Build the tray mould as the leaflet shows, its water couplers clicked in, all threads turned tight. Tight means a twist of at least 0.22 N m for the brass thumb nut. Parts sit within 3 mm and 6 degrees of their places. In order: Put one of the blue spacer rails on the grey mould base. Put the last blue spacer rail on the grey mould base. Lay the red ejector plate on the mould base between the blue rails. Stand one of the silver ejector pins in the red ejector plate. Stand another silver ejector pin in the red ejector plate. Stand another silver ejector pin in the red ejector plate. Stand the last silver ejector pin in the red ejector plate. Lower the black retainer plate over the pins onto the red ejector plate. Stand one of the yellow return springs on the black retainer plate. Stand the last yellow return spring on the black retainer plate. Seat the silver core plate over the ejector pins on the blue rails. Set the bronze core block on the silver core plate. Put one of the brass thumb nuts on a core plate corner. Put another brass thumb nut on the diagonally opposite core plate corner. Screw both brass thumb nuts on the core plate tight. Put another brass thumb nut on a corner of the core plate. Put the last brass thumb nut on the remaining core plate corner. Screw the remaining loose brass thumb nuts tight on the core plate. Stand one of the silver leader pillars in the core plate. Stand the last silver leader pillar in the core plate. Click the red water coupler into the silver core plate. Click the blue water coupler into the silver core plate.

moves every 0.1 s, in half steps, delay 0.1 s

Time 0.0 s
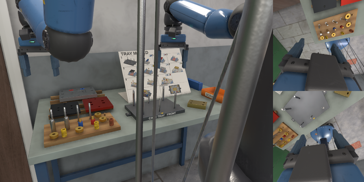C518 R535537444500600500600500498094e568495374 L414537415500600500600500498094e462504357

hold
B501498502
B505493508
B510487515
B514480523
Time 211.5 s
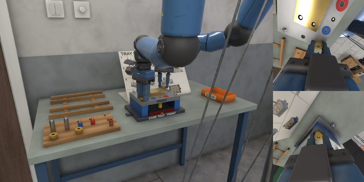C518 R534571487500600500594500465028e594503435 L505572445500600500554500416028e524509367

R500500500500610500500 L500500500500610500500
R500500500500608500500 L500500500500608500500
R500500500500608500500 L500500500500608500500
R500500500500608500500 L500500500500608500500
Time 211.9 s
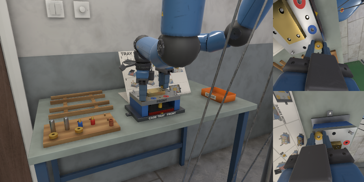C518 R534571487500600500537500407028e594503435 L505572445500600500475500403028e524509367

R500500500500608500500 L500500500500608500500
R500500500500608500500 L500500500500608500500
R500500500500584500500 L500500500500584500500
R500500500500542500500 L500500500500542500500
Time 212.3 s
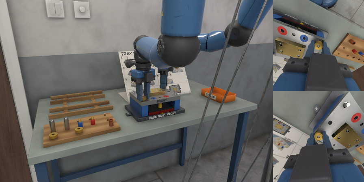C518 R534572487500600500460500408028e594503435 L505572445500600500413500450028e524509367

hold
hold
R500500500500498500510 L500500500500498500510
R500500500500498500509 L500500500500498500509
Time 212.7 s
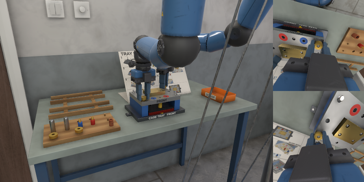C518 R534572487500600500450500413028e594503435 L505572445500600500409500459028e524509367

L500500500500500500500
hold
hold
hold
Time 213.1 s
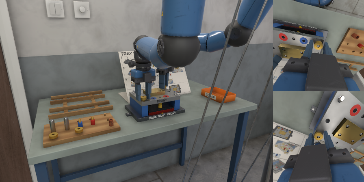C518 R534572487500600500451500413037e594503435 L505572445500600500409500459037e524509367

R500498500500494500500 L500500500500492500500
R500498500500458500500 L500498500500458500500
R500498500500418500500 L500498500500422500500
R500500500500400500500 L500500500500406500500
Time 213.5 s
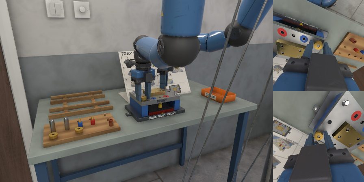C518 R534571487500600500472500404037e594503435 L505572445500600500420500440037e524509367

R500500500500398500500 L500500500500402500500
R500500500500396500500 L500500500500402500500
R500500500500396500500 L500500500500402500500
R501500498500396500500 L500500500500402500500
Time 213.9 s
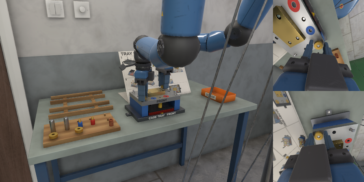C518 R534572487500600500556500417037e594503435 L505572445500600500491500400037e524509367

R501498498500398500500 L500498500500402500500
R500498500500396500500 L500498500500402500500
R500500500500396500500 L500500500500402500500
R500500500500398500500 L500500500500402500500
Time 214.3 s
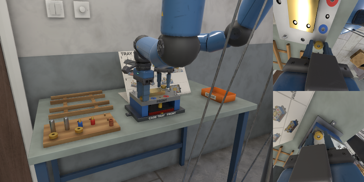C518 R534571487500600500596500472037e594503435 L505572445500600500553500415037e524509367

R500500500500396500500 L500500500500400500500
R500500500501396498500 L500498500500402500500
R500500500501398498500 L501500498500410500500
R500498500500398500500 L501500498500444500500
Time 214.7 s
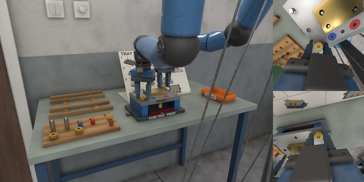C518 R534572487500600500588500548037e594503435 L505572445500600500596500473037e524509367

R500498500500404500500 L500500500500480500500
R501500498500440500500
hold
hold
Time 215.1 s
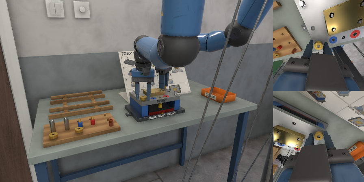C518 R534572487500600500549500587037e594503435 L505572445500600500599500490037e524509367

R500498500500500500481 L500498500500500500481
hold
R500500500
L501500498
hold
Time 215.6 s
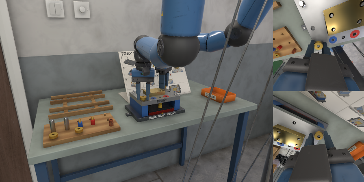C518 R534571487500600500549500587037e594503435 L506572445500600500599500490029e524509367

hold
R500500500500508500500 L498500499500508500500
R500500500500544500500 L498500499500544500500
R500500500500584500500 L498500499500584500500
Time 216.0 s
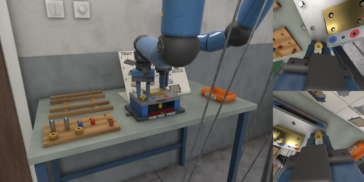C518 R534572487500600500551500586028e594503435 L506572445500600500599500487028e524509367

R500500500500604500500 L498500499500602500500
R500500500500608500500 L498500499500606500500
R500500500500608500500 L498500499500608500500
R500500500500606500500 L498500499500606500500
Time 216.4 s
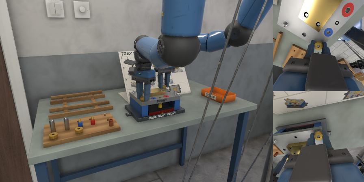C518 R534572487500600500598500521028e594503435 L506572445500600500560500420028e524509367

R500500500500606500500 L498500499500606500500
R500500500500606500500 L497500501500600500500
R500500500500608500500 L497500501500564500500
R500500500500600500500
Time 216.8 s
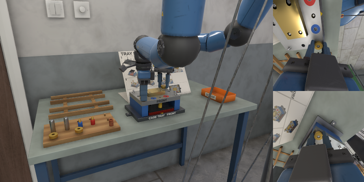C518 R534572487500600500588500453028e594503435 L506572445500600500497500400028e524509367

R500500500500562500500
R500500500500524500500
hold
hold
